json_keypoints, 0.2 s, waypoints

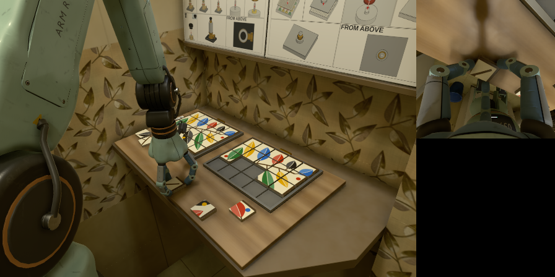R 341 131 829, 0 0 -100, -30 -96 0, 50, tips 0 -31 146, 28 16 146, -30 18 147. Base. Camera -68 -288 1294, 70 50 -51, 54 -84 -9
{"arm": {"points": [341.4, 131.1, 948.6, 351.3, 164.1, 828.5, 330.7, 97.7, 828.7], "thumb": [0.0, -31.3, 146.0], "index": [27.9, 15.8, 146.3], "middle": [-30.4, 17.5, 146.5]}, "base": [0.0, 0.0, 0.000]}

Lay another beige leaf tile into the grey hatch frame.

{"arm": {"points": [342.0, 131.5, 947.7, 350.1, 156.0, 827.8, 334.9, 107.2, 827.6], "thumb": [0.0, -20.9, 142.5], "index": [13.1, 7.7, 140.7], "middle": [-12.9, 7.0, 140.0]}, "base": [-0.1, 0.0, 0.000]}
